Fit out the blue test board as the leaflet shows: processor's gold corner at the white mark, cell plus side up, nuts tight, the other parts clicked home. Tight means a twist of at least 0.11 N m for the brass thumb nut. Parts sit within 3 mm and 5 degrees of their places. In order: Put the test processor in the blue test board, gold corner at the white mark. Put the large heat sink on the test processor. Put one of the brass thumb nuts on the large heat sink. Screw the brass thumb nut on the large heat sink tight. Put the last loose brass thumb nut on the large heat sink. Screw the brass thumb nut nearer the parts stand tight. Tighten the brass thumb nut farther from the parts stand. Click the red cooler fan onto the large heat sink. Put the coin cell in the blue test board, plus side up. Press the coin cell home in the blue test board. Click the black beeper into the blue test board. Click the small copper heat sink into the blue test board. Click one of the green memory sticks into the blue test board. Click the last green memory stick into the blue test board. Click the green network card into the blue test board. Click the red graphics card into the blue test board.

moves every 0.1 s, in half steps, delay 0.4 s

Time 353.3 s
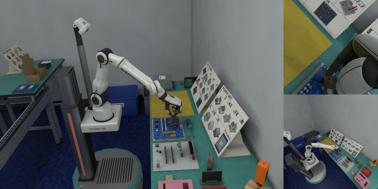C527 R536748645500600500596500527003t520548677i523581678m509563599r486558588l469558580e423637672

Rt486504500i512497500
Rt486507500i513493500
Rt492508500i507492500
Rt501509500i500491499
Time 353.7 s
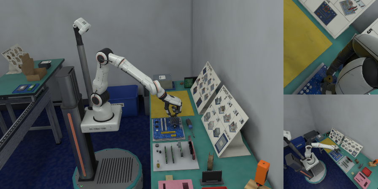C527 R536748645500600500596500527009t521544676i524585678m509563599r486558588l469558580e423637672

Rt507510499i495490497
Rt509510499i494490497
Rt510507499i496493498
Rt510506499i496493498
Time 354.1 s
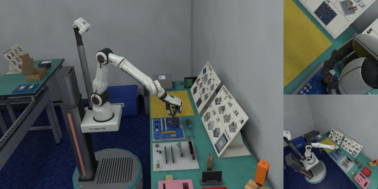C527 R536748645500600500596500527000t506552677i537578678m509563599r486558588l469558580e423637672

Rt511506498i496493497
Rt511507497i495493496
Rt511509497i495492496
Rt510510497i495491496
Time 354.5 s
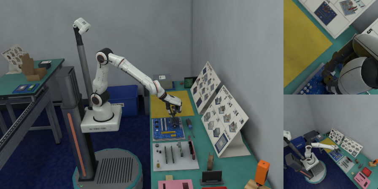C527 R536747645500600500596500527000t509553677i534576679m509563599r486558588l469558580e423637672

Rt510511497i496490496
Rt509511496
hold
Rt503499500i499501500
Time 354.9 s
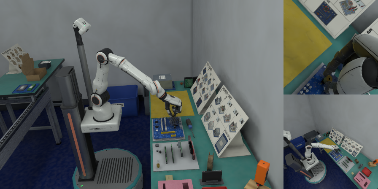C527 R536748645500600500596500527001t516549677i528580679m509563599r486558588l469558580e423637672

Rt502496500i499504500
Rt501496500i499504500
Rt495498499i504502499
Rt488502500i510499500
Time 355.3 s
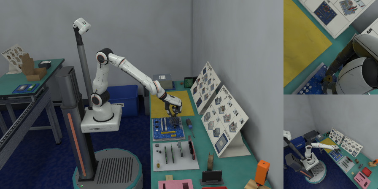C527 R536748645500600500596500527003t521548677i523581678m509563599r486558588l469558580e423637672

Rt485506500i513495500
Rt489508500i510493500
Rt497508500i503492499
Rt505509499i497490498
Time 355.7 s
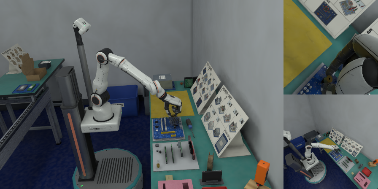C527 R536748645500600500596500527008t519544676i525584678m509563599r486558588l469558580e423637672

Rt509510499i495489497
Rt510506499i496493498
hold
Rt510506499i496494497
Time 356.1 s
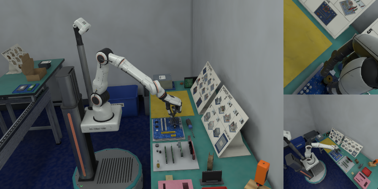C527 R536748645500600500596500527000t507553677i537576678m509563599r486558588l469558580e423637672

R498500500t511506498i495494496
Rt512507498i495493497
Rt512508497i494492496
Rt513509497i495491496
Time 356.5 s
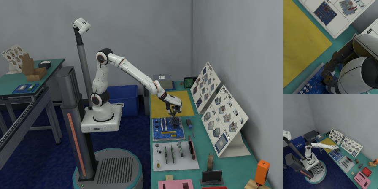C527 R536748645500600500596500527000t510553677i534575678m509563599r486558588l469558580e423637672

Ri496490496
Rt510512497
Rt503500500i499500500
Rt501497500i499503500
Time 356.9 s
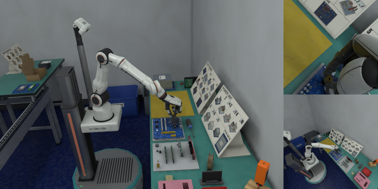C527 R536748645500600500596500527001t514549677i527580678m509563599r486558588l469558580e423637672

Rt501496500i500504500
Rt497497499i502503499
Rt490500500i508500500
Rt486504500i513496500
